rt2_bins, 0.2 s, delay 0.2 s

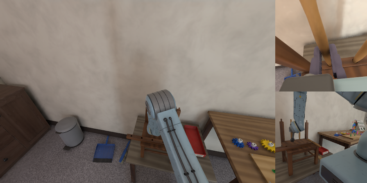R 652 182 845, 94 0 -33, 0 -100 0, 15. Camera 25 202 1488, 81 17 -57, 20 -98 0

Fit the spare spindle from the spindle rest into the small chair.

0 128 129 131 128 128 128 112
